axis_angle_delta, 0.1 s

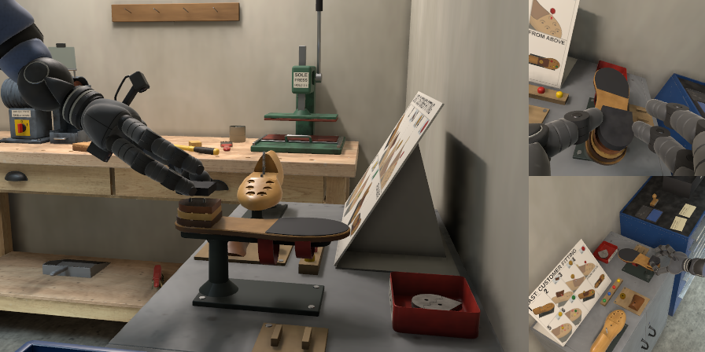R 796 -90 169, 83 -31 -45, -21 -94 26, 43, tips 0 -28 174, 15 44 178, -15 30 179. Base. Camera 867 -844 316, 3 98 -19, 100 -3 1

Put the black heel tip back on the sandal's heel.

position: 0.5 -0.2 -0.5; rotation: -0.20 0.56 -0.80 0.3; gripper: 2.7; thumb: 0.0 0.8 -0.3; index: 0.0 0.0 0.0; middle: 0.0 -1.6 -0.4
base: 0.0 0.0 0.0
